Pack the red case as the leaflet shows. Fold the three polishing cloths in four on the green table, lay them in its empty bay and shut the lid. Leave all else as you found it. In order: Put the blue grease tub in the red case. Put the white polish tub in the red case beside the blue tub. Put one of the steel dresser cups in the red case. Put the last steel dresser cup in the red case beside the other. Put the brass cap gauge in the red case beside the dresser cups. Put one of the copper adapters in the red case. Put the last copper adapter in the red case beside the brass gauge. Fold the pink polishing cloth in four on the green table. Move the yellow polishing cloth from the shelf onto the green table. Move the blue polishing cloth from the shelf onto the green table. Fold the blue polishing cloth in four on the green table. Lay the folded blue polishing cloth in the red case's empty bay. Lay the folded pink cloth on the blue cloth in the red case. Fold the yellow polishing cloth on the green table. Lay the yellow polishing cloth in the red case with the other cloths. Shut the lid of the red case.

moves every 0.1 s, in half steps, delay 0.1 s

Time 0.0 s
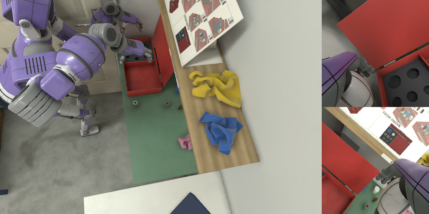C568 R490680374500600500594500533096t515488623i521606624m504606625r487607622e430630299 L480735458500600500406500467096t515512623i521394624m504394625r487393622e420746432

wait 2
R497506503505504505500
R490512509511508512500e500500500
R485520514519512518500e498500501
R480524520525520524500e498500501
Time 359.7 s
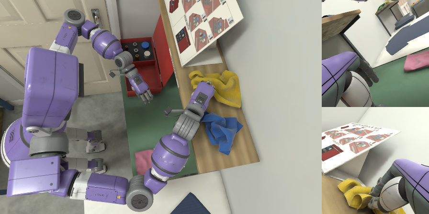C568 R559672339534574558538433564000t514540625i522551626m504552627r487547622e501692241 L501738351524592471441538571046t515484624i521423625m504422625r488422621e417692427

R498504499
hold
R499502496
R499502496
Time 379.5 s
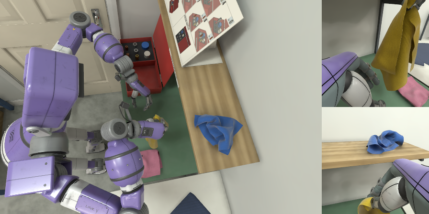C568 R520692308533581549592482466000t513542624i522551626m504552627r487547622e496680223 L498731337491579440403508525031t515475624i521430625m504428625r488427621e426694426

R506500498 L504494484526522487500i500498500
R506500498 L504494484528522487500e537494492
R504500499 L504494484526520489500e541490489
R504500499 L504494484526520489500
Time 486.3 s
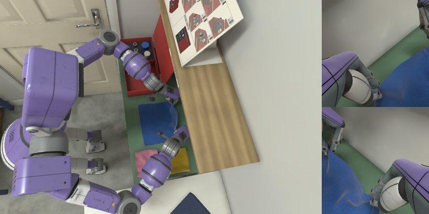C568 R550760315502596527581482556000t514545623i522550626m504548626r488547622e488720227 L543760359517598491402517507000t516456624i522449626m505455624r487453622e454702411

R467472494503506495500 L470470495498502494500
R463476493505502495500 L464476495498500492500
R459484492505500495500 L457484495500502492500
R457486493504500493500 L457486493499502490500
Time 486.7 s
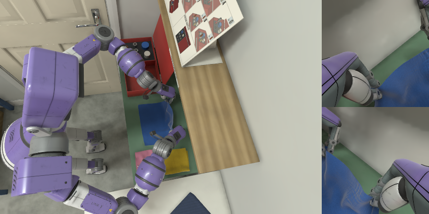C568 R543756314506595529581478554000t514545623i522550626m504548626r488547622e485721221 L536756358521597490403522507000t516456624i522449626m505455624r487453622e448701416

R456490491506500490500 L456488491499500490500
R456494491506500490500 L456494491499500490500
R457502493508500490500 L457502493499500488500
R457510493510500489500 L457510493498500486500
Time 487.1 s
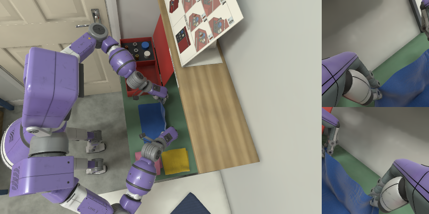C568 R534754313514593534579469552000t514545623i522550626m504548626r488547622e478725214 L527754356529595490405530507000t516457624i522449626m505455624r487453622e440703419

R457516493509500487500 L457516493500500484500
R458518490509500485500 L457518493499500482500e463516508
R459522492511500485500 L459522492497500482500
R461526492511500487500 L461526494498500484500
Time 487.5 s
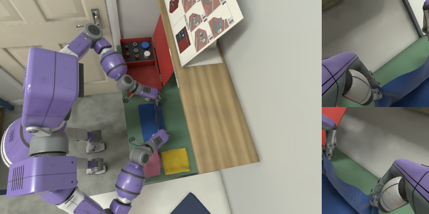C568 R526758311523589540576458550000t514545623i522550625m504548626r488547622e468731209 L518758355541590489410542506000t516457624i522449626m505455624r487453622e432707421

R463530493511500487500e450530482 L463532493500500484500
R466532495509500485500e449530486 L468532496500500484500
R467534494509500487500e444532492 L472532495498500484500
R471532493509500487500e441532497 L474530496498500486500
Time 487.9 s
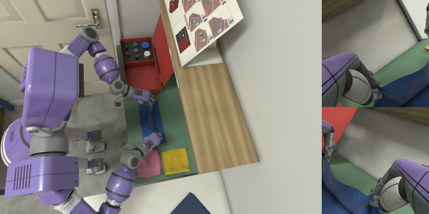C568 R517765310533582546570446546000t514545623i522550625m504548626r488547622e457738207 L511765353553584488416554506000t516457624i522449626m505455624r487453622e426712421

R478526495506500490500e452524500 L480524495499502488500
R485516498503500495500e469516502 L487516497500502492500
R494508500501500498500 L494510500
hold
